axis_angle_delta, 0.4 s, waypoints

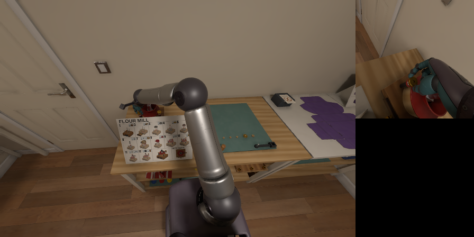R 603 371 158, -1 0 -100, 86 51 -1, 3, tips 1 35 124, 28 60 125, 6 45 69, -10 42 62, -22 41 56. Base. Camera 20 150 758, 65 -5 -76, -8 -100 0

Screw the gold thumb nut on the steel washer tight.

position: 0.0 0.0 0.0; rotation: -0.06 -0.99 -0.11 0.5; gripper: 0.0; thumb: 1.5 0.8 -0.3; index: -0.9 -0.7 -0.4; middle: 0.0 0.0 -0.1; ring: 0.0 0.0 -0.1; little: 0.0 0.0 0.0
base: 0.0 0.0 0.0
